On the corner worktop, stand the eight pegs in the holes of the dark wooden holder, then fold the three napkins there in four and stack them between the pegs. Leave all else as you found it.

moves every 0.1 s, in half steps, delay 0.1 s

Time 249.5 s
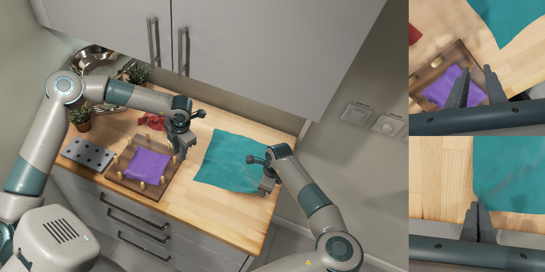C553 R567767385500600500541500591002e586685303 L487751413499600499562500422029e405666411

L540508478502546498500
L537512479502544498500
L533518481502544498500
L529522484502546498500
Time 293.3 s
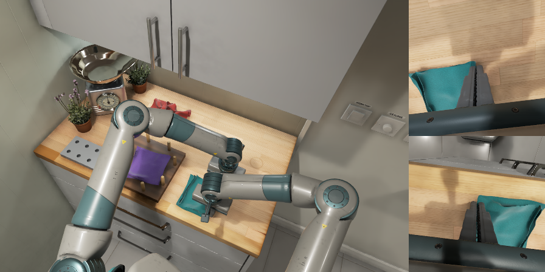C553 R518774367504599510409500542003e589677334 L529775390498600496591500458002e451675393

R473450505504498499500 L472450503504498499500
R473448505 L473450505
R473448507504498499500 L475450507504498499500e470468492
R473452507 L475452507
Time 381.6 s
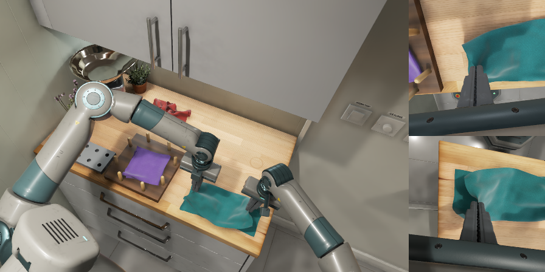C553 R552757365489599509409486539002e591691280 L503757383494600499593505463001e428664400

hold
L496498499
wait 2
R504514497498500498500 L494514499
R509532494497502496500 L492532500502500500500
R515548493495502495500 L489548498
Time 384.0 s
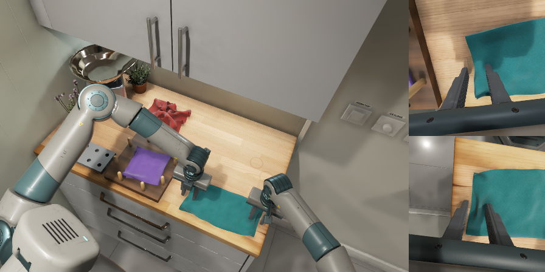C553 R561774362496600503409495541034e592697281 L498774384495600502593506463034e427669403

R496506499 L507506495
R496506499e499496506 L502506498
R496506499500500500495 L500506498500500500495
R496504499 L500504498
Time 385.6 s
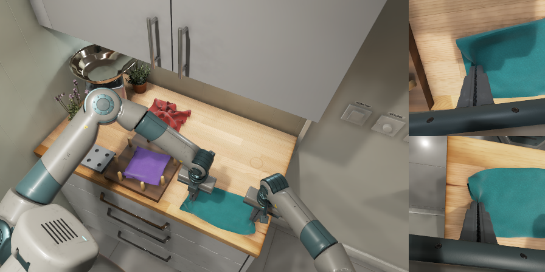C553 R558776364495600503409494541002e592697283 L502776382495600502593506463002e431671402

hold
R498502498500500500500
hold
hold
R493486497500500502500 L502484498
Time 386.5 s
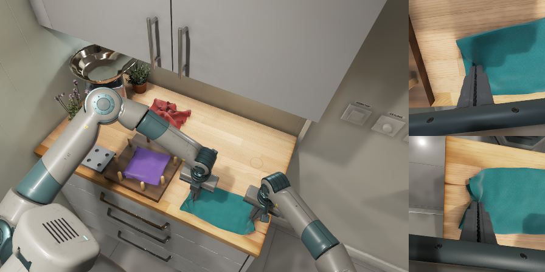C553 R557772364493600505409492541002e592696282 L503771382494600502593507463002e432670401

R486446501505498505500 L504448497
R488462500 L502462500
hold
hold
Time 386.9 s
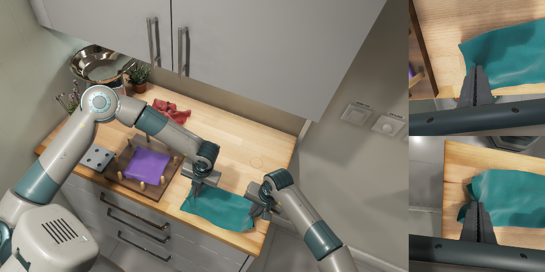C553 R555764364490599507409488539002e592695280 L504764382493600501593507463002e431667400

hold
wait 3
R502510498 L499514496499500496500
R506522499498502500500e499504506 L503532495498500492500
R510534498498502498500 L503546493497500486500
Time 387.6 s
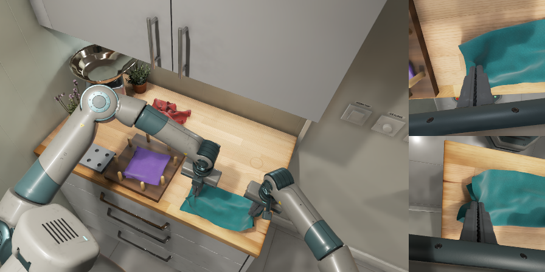C553 R555764364490599507409488539002e592694280 L504763382493600501593507463002e431666400

R510538500496502499500 L505550493497500484500
R508532498498502498500 L503544493497500486500
R504524499498502498500 L501538494498500488500
R502512498 L499528496498500492500
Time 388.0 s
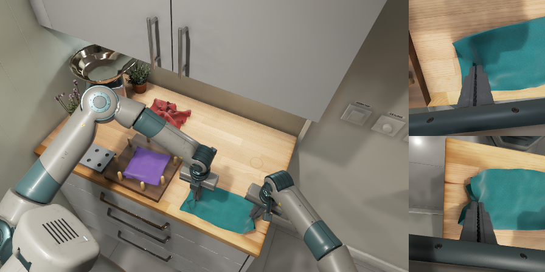C553 R557769364490599505409489541002e592696281 L505771381500600500593499463002e429670403

L498520498496500493510
R498500498 L494512501496500493500
L488512502496500491521
L485500505
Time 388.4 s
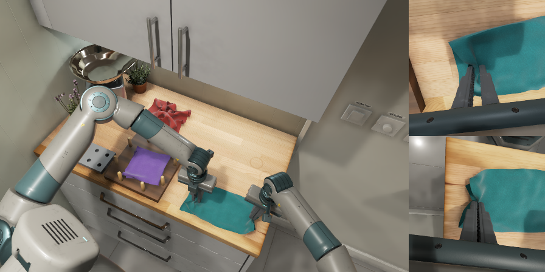C553 R557771364491599505409490541002e592696281 L505775381505600498593495463012e428672405

L483496505499500494511
L481496506500500498500
L483498505
hold
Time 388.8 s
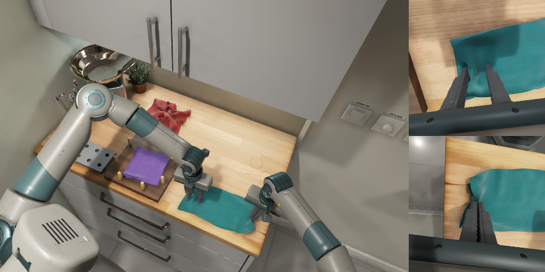C553 R557771364491599505409490541002e592696281 L503775382508600497593491463034e424672407

L492498502
hold
hold
hold
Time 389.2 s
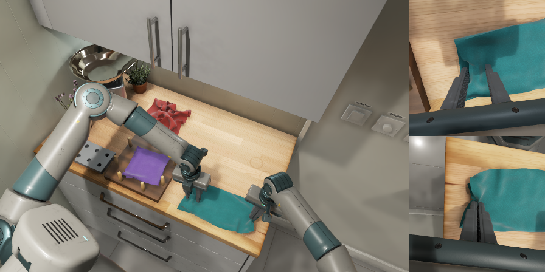C553 R557771364491599505409490541002e592696281 L502775382508600497593492463034e423672407

hold
L494498501
L490498502
L486498503501500504500
L486498503504500507500
L490502502505500513500
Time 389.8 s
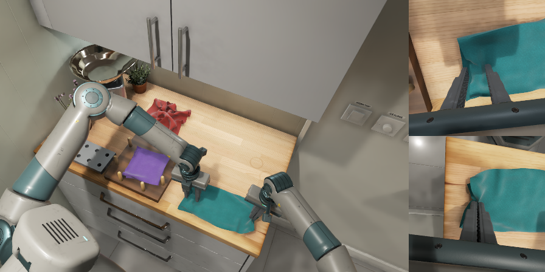C553 R557771364491599505409490541002e592696281 L501775383507600497593492463034e422672407

L494504501507500517500
L496504501505500515500
L498502498504500509494
L498500498
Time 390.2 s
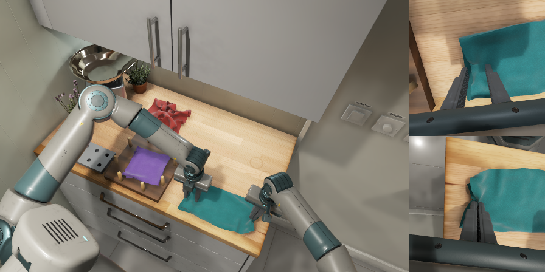C553 R557771364491599505409490541002e592696281 L500776383499600500593501463034e426672405

L500502498502500502490
L502502498
L504502497500500500496
L505502495500500500500
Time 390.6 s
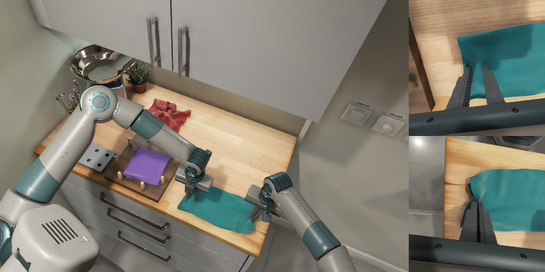C553 R557771364491599505409490541002e592696281 L501776383498600501593502463019e428671404

L503502495500500500495
L503502495
L503502495500500500496
L503502495
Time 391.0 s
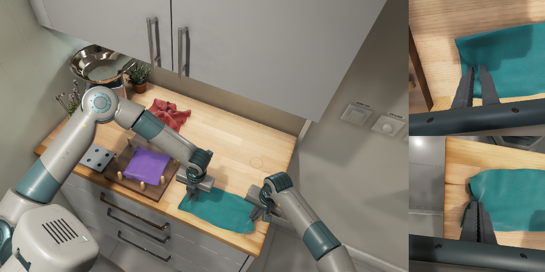C553 R557771364491599505409490541002e592696281 L502776382498600501593502463009e429672404

L503502495500500500495
L504502497
L504502497
hold
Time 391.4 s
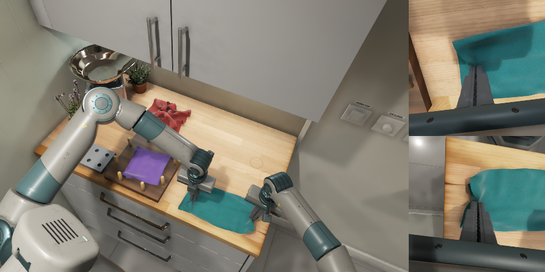C553 R557771364491599505409490541002e592696281 L502776382498600501593502463002e430672403

hold
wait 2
R494488499 L500484498500500502500
R490478500502498500500 L502468498501500504500
R486468501 L502452498501500506500e507478484
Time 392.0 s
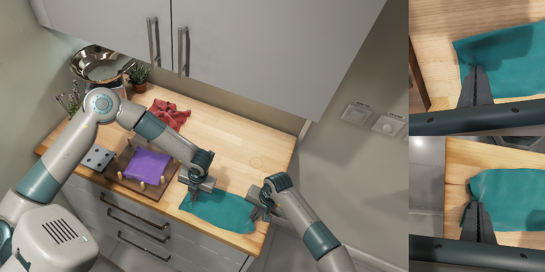C553 R557771364491599505409490541002e592696281 L503776382498600501593503463002e430672403

R484462501504498501500 L502444498499500506500e507474482
R484462499 L502442498499500506500e507476484
R486466501502498502500 L504446497
R490476500 L502462498501500504500
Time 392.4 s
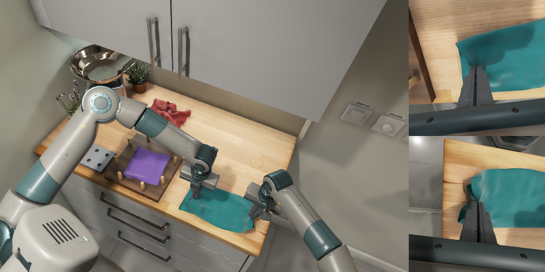C553 R555766364490599506409488540002e592695280 L504768382494600501593506463002e431668400

L500478500
hold
R496496499
hold
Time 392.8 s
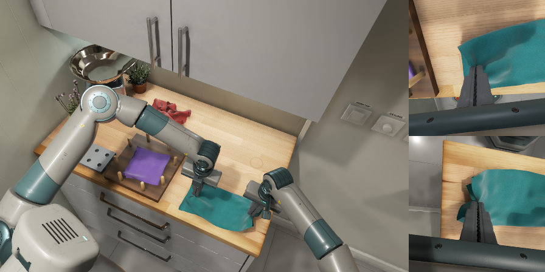C553 R554763364490599507409488540002e592694280 L504763382493600501593507463002e431666399

hold
R502508498 L501510496499500496500
R506518499 L505524495498500492500
R510528498498502498500 L507536493498500488500
R510530498 L507542493498500488500
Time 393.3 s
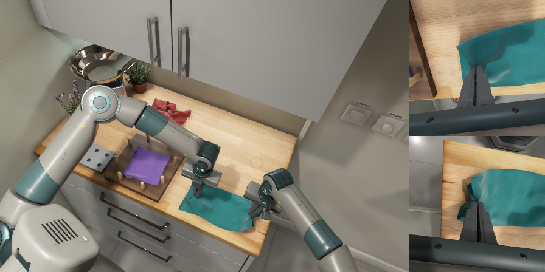C553 R555765364490599507409488539002e592694280 L505765381495600501593505463002e431666400

R509530496498502498500 L509542492497500486500
R509528496498502498500 L507540493498500488500
R506520497 L505532493498500490500
R504512497 L503522495498500492500
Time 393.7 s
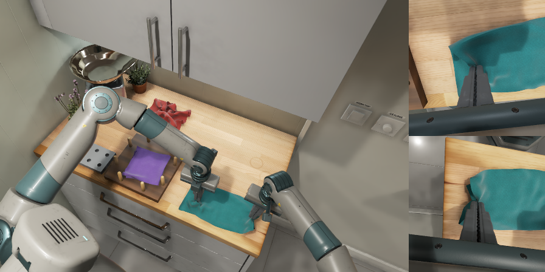C553 R557770364490599505409489541002e592696281 L506772380501600499593499463002e430670402

L500514498499500494500
L498512498497500494512
L492508502496500493500
L486504503496500493515
